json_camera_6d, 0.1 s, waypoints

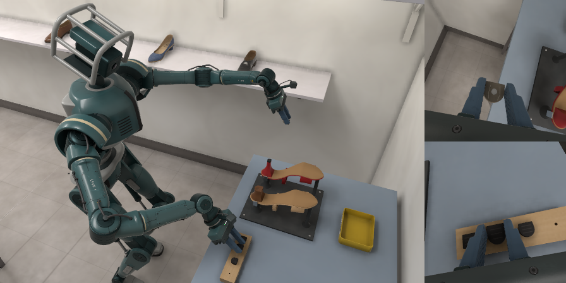R 92 354 1150, 62 74 28, -39 59 -71, 26. L 319 -97 1437, 50 75 43, -29 61 -74, 29. Base. Camera 1046, -1 -77 -63
{"right": {"position": [0.092, 0.354, 1.150], "rotation": [0.687, -0.328, -0.649, -0.386, 0.592, -0.708], "gripper": 0.026}, "left": {"position": [0.319, -0.097, 1.437], "rotation": [0.814, -0.246, -0.526, -0.292, 0.611, -0.736], "gripper": 0.029}, "base": [0.000, 0.000, 0.000]}

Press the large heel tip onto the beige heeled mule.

{"right": {"position": [0.092, 0.346, 1.144], "rotation": [0.688, -0.327, -0.648, -0.385, 0.592, -0.708], "gripper": 0.001}, "left": {"position": [0.319, -0.097, 1.437], "rotation": [0.814, -0.246, -0.526, -0.292, 0.611, -0.736], "gripper": 0.001}, "base": [0.000, 0.000, 0.000]}
